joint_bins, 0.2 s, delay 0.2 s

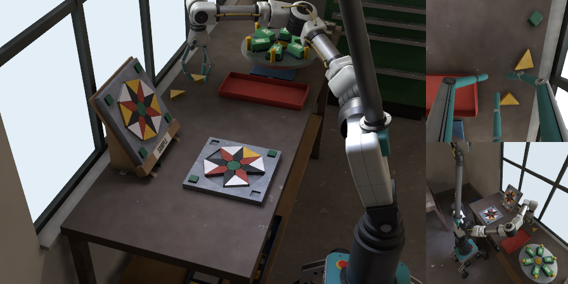R joints 143 53 -119 77 109 -94 56, 703 -465 880, -1 1 -100, 81 -59 -1, 51, tips 0 -32 199, 28 16 200, -28 16 200. Torso joints 127. Base. Camera 278 1314 1974, 16 -77 -61, -98 -20 -1

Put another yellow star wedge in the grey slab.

115 122 132 102 126 130 108 74 128 128 128 128 128 128 128 128 128 128 128 128 128
